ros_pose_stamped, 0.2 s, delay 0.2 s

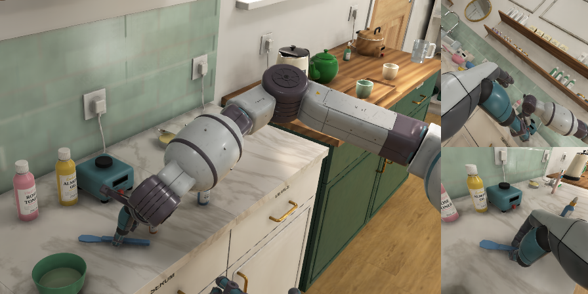R 902 -311 23, 42 -8 -91, -26 -96 -3, 1, tips 21 43 152, 24 74 154, 9 55 81. L 654 93 218, 20 -98 -4, -93 -18 -33, 119, tips 21 13 152, 30 -130 154, 6 -130 154. Camera 838 690 816, -14 -87 -47, -99 13 7
right_pose: {position: {x: 0.9020, y: -0.3109, z: 0.0225}, orientation: {x: 0.967, y: -0.133, z: 0.218, w: 0.012}}
right_gripper: {position: 0.0007}
right_thumb: {thumb_x: 0.0215, thumb_y: 0.0431, thumb_z: 0.1524}
right_index: {index_x: 0.0240, index_y: 0.0737, index_z: 0.1542}
right_middle: {middle_x: 0.0088, middle_y: 0.0547, middle_z: 0.0808}
left_pose: {position: {x: 0.6536, y: 0.0930, z: 0.2181}, orientation: {x: 0.473, y: -0.543, z: 0.604, w: 0.341}}
left_gripper: {position: 0.1190}
left_thumb: {thumb_x: 0.0213, thumb_y: 0.0135, thumb_z: 0.1519}
left_index: {index_x: 0.0300, index_y: -0.1296, index_z: 0.1536}
left_middle: {middle_x: 0.0058, middle_y: -0.1301, middle_z: 0.1545}

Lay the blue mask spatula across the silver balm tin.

right_pose: {position: {x: 0.9017, y: -0.3142, z: 0.0517}, orientation: {x: 0.965, y: -0.137, z: 0.222, w: 0.013}}
right_gripper: {position: 0.0000}
right_thumb: {thumb_x: 0.0225, thumb_y: 0.0441, thumb_z: 0.1524}
right_index: {index_x: 0.0240, index_y: 0.0727, index_z: 0.1542}
right_middle: {middle_x: 0.0088, middle_y: 0.0547, middle_z: 0.0838}
left_pose: {position: {x: 0.6533, y: 0.0934, z: 0.2183}, orientation: {x: 0.473, y: -0.543, z: 0.605, w: 0.341}}
